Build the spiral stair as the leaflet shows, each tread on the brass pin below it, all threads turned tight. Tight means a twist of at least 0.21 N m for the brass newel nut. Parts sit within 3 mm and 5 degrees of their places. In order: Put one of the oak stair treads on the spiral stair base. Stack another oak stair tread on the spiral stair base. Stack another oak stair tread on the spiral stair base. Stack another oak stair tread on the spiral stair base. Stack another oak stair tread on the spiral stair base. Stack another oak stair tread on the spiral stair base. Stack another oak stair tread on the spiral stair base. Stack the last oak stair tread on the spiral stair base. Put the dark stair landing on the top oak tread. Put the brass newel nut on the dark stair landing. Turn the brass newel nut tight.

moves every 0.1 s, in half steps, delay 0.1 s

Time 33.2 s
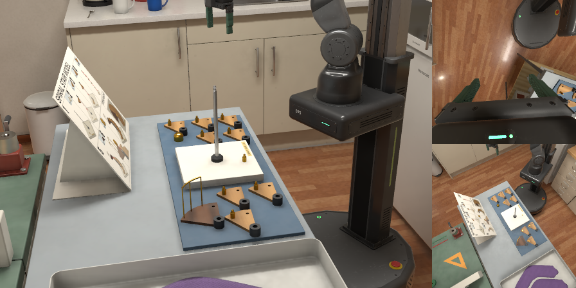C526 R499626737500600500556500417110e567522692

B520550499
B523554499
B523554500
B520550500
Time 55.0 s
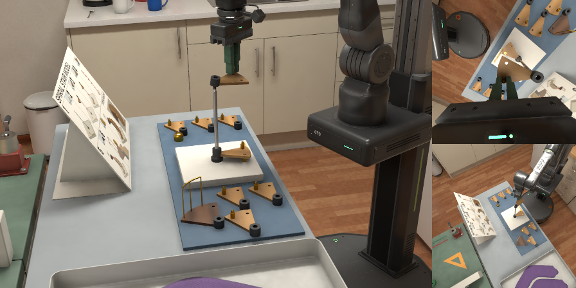C526 R506614590500600500436500423010e583521626

R500496503487500485500
R499496504483502482500
R500496503485502483500
R502498501491502488500
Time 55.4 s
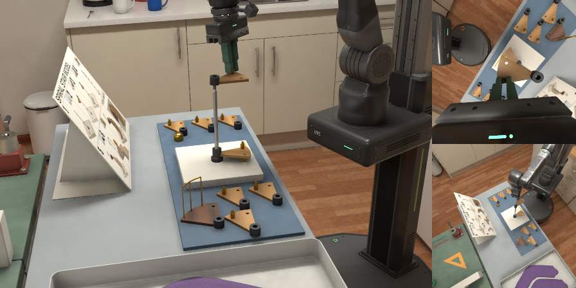C526 R505613590512599490435500424010e580521627

hold
R503498500500500500500
hold
hold
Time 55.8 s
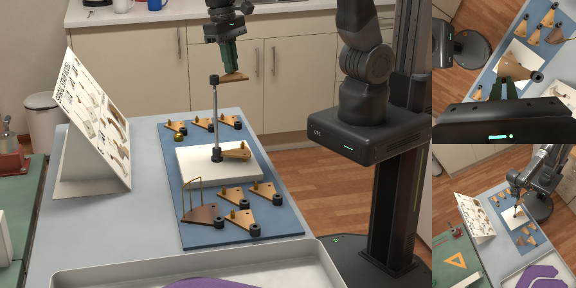C526 R506613590514598489435500424010e579522626

hold
R500500503
hold
R503500502
hold
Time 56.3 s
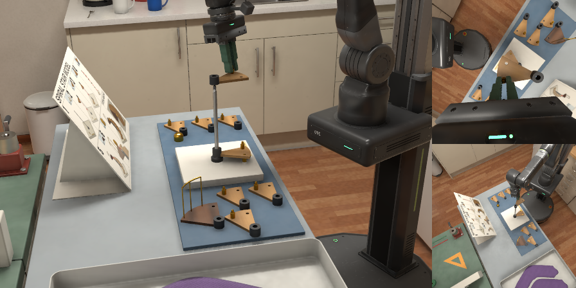C526 R505613590514598489435500424010e579522627

hold
hold
R500512500
R500526500
R502532501
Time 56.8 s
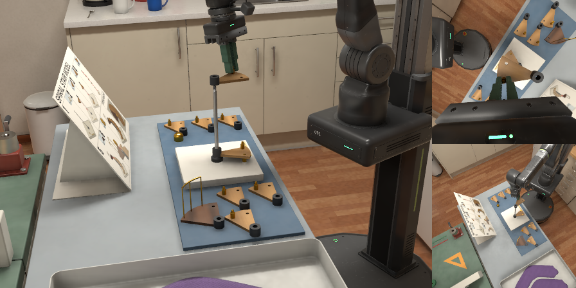C526 R505615590514598489435500424010e578522626

R502534501
R503552502
R502572501
R502582501
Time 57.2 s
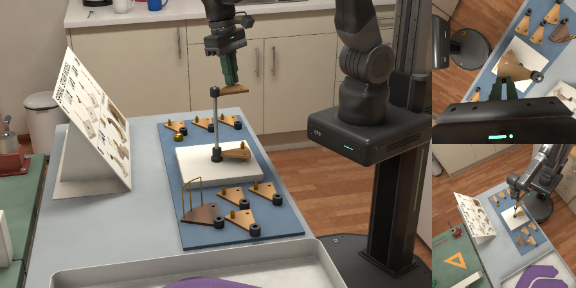C526 R505625590514598489435500424010e574523623

R502584501
R502584501
R502584501
R502578501
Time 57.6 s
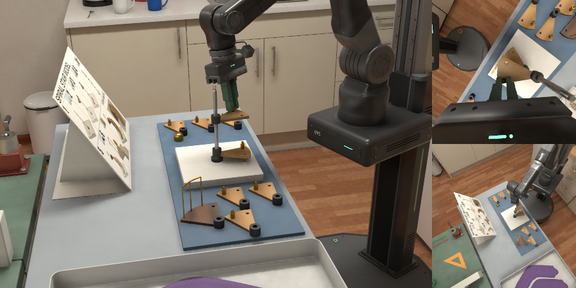C526 R505644590514598489435500424010e565528618

R502568501
R504548501
R503530500
R502512501
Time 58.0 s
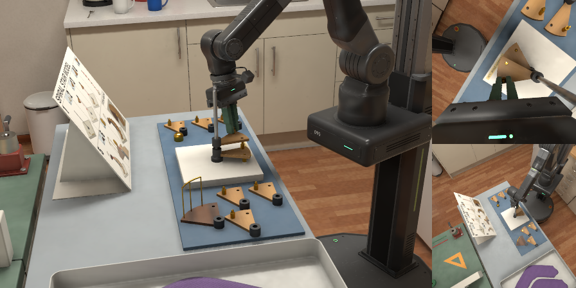C526 R505657590514598489435500424010e558532614

hold
R502500501
hold
R502500501500500500520
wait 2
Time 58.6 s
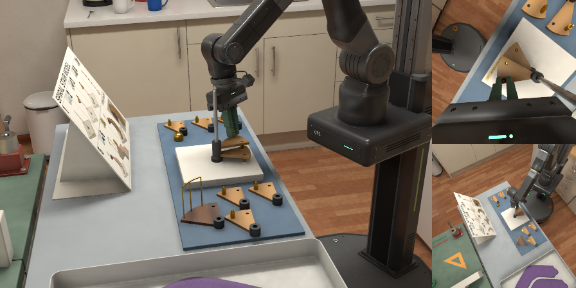C526 R505658590513598488435500424010e558532614

hold
hold
hold
R503474500
R508452499502496501500
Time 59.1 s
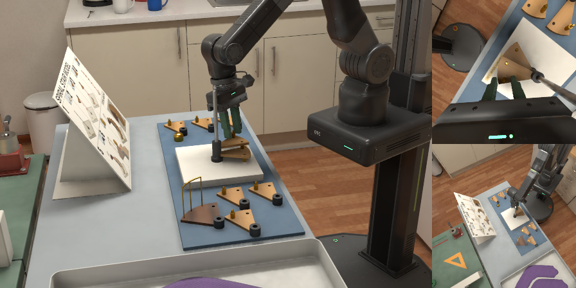C526 R505658590514598488435500424030e559531615

R535450491504478505500
R563468481507456511500
R580486466507444513500
R582502453506440515500
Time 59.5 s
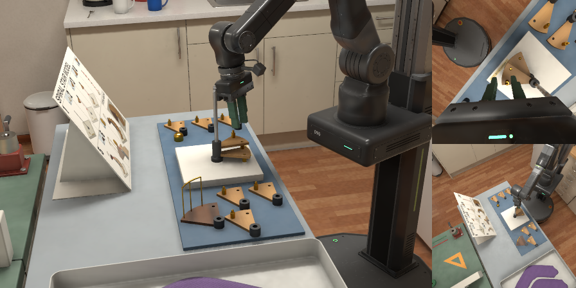C526 R514649587510599495454500411030e572526616

R572512437506440515500
R558518426503440515500
R536524414501440508500
R514528407499440502500
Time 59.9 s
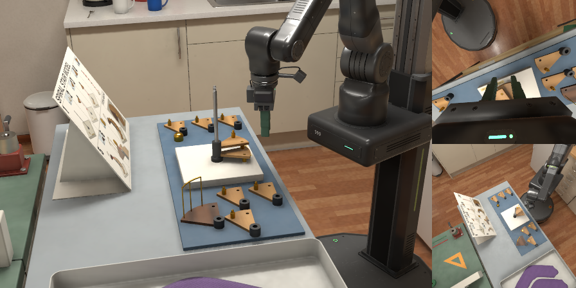C526 R529652573500600501497501400030e579526608

R488530405498440499500
R470530411498440499500
R459528423498444499500
R455526434498450499500
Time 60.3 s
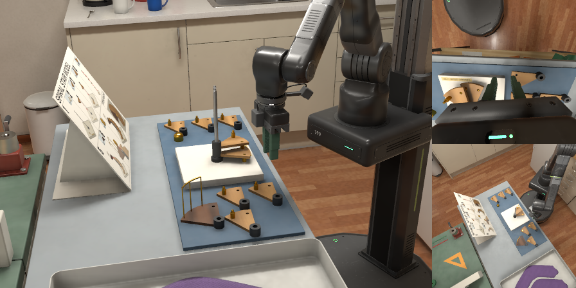C526 R525659553500600501541501409030e572534594

R461526452499460502500
R473522469499470502500
R485512486499484502500
hold
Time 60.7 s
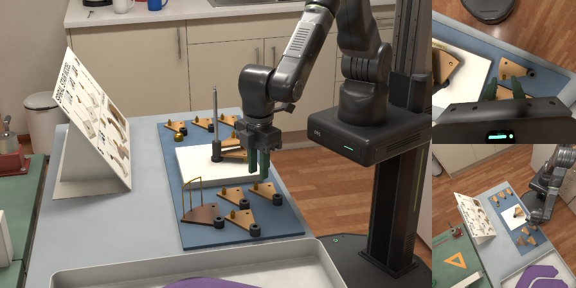C526 R518664543500600501564501423030e567540587

hold
R502498504498500499500
hold
R502498501500500500500
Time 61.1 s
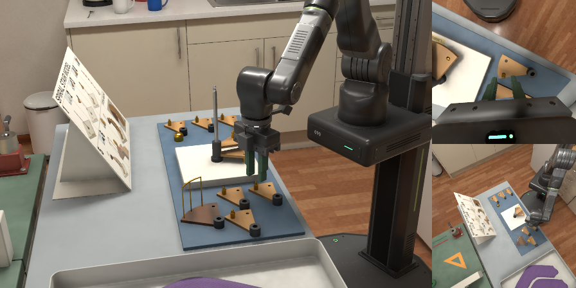C526 R518664543500600500565500424030e567540587

hold
R502502501
R500518503
R499534502
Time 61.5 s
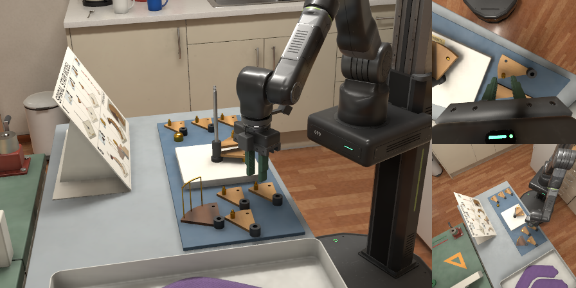C526 R518665543500600500564500424030e567541586

R499538502
R500530503
R502516504
hold
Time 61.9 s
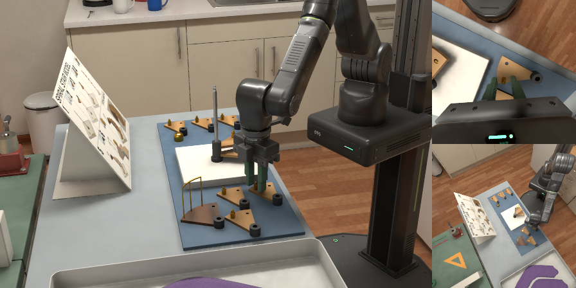C526 R518672543500600500564500424030e564544583

hold
R502498501500500500470
hold
hold
hold
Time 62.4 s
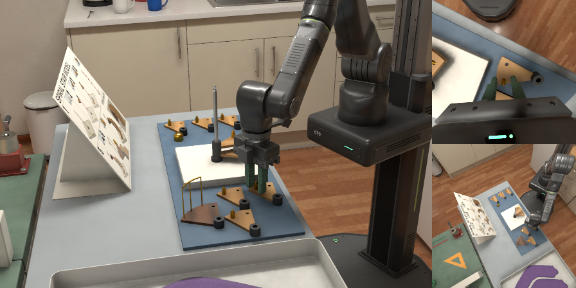C526 R518673543500600500564500424015e564544583

hold
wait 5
R499498502
hold
hold
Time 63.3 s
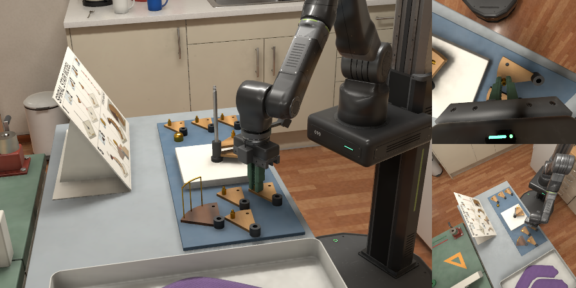C526 R517673543500600500564500424010e564544583

hold
R500472503
R502444507500502500500
R506422522499512502500
R509416540500524500500
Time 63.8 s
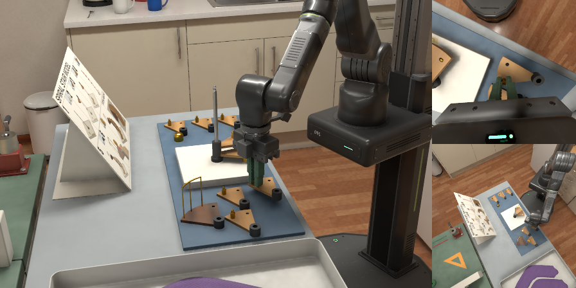C526 R518665544500600500563500422010e568539589

R510412556500530500500
R507412563500532500500
R501412567500532500500
R497416569501532498500
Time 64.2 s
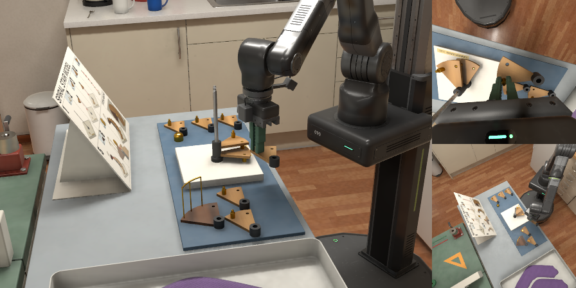C526 R519646556499600500545500410010e576528604

R490420571501532498500
R485420572500532500500
R476422573500532500500
R470426575501532498500
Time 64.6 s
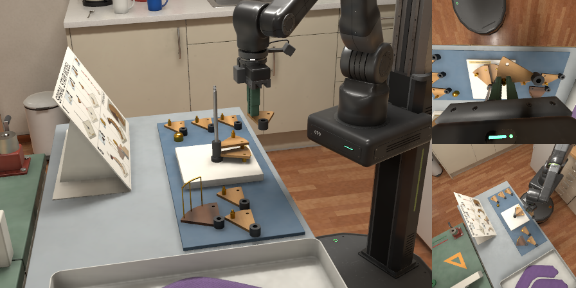C526 R516629571500600499522499402010e582522619

R458434574503530500500
R449440572502530501500
R444452566500530500500
R442466559500528500500
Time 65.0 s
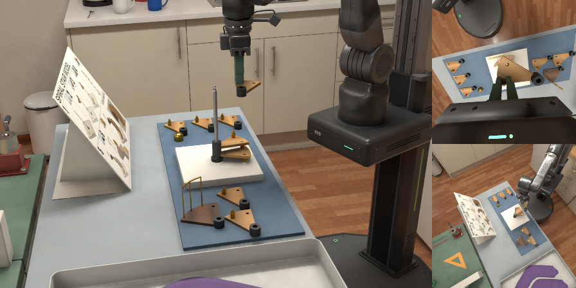C526 R507615586500600500499500400010e582521625

R451490540502520501500
R466508524502514501500
R484510511
hold
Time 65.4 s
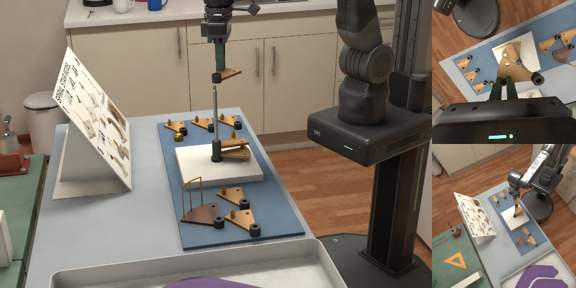C526 R497614594500600500485500401010e578522625

R502498501
hold
R502502501
R503512500
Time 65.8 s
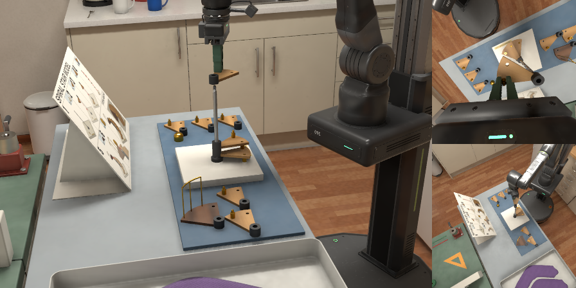C526 R497614594500600500485500401010e578522625

R501524498500498500500
R500526500
R502528501
R502544501
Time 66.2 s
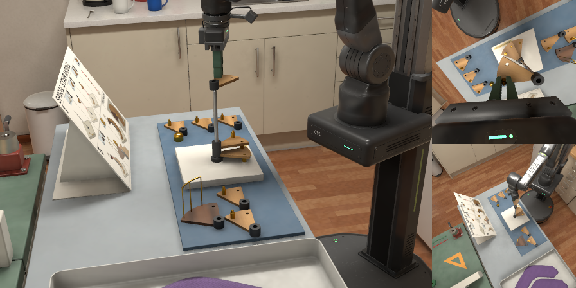C526 R497619594500600500486500401010e576523624

R502562501
R502574501
R502578501
R502578501
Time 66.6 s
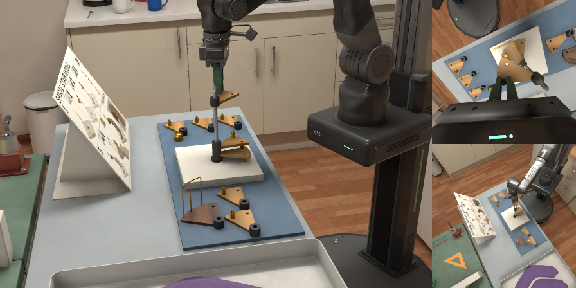C526 R497633594500600500486500401010e570525620

R502576501
R502568501
R503558500
R504542501
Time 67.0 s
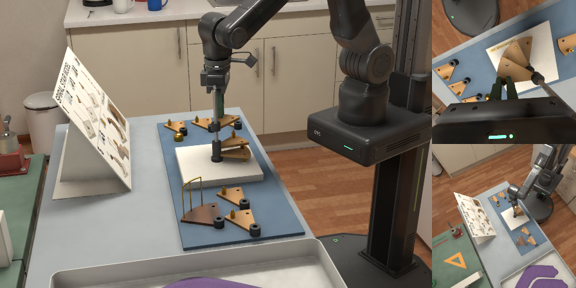C526 R497649594500600500486500401010e562529615

R503526502
R504510501499502502500
R504502501500504500500
R504500501500504500500
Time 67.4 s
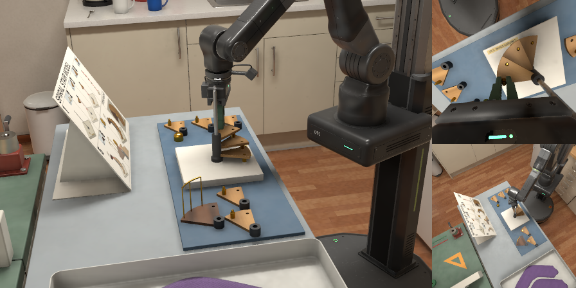C526 R497654594499600500485500401010e561530614

hold
hold
hold
R502498501501500498520
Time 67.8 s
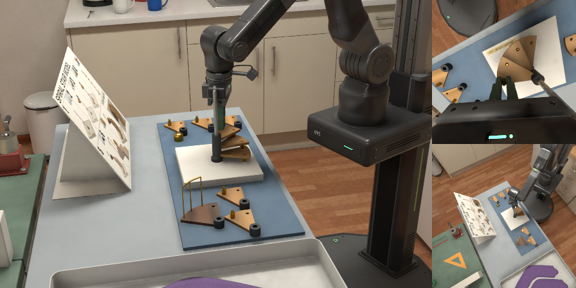C526 R497654594500600500484500401010e561530614

hold
hold
hold
hold
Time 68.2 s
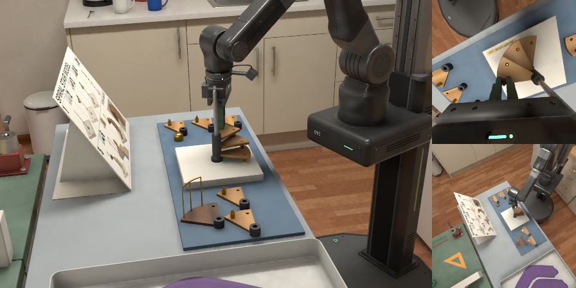C526 R497654594500600500484500401016e560531614

hold
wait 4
R503500500
hold
hold
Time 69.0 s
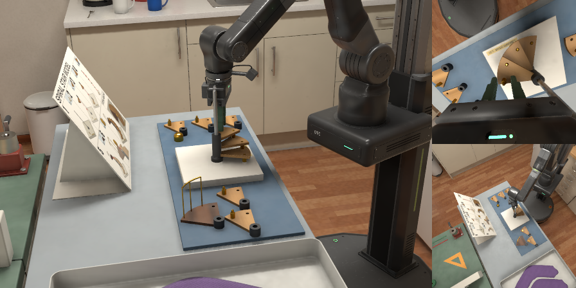C526 R497654594500600500484500401030e560531614

hold
R502472501
R503444500499498502500
R507420498499490502500
R511410493500480500500
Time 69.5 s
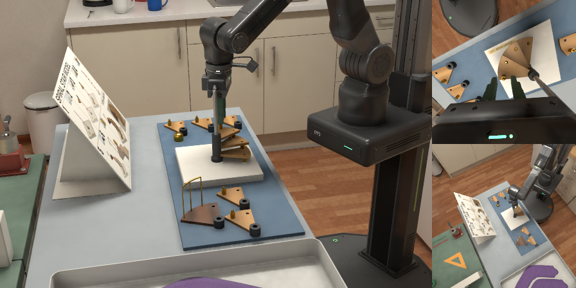C526 R498644593500600500487500401030e566527618

R516406479501474498500
R524410463500472500500
R532432439500470500500
R537460423500470500500
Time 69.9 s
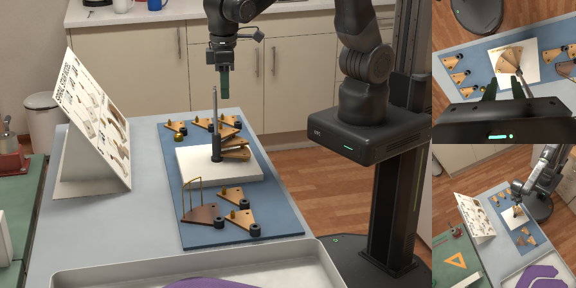C526 R502626585500600500507500400030e576523621

R530498409500472500500
R521528408500472500500
R509550411501472498500
R499562416498472499500
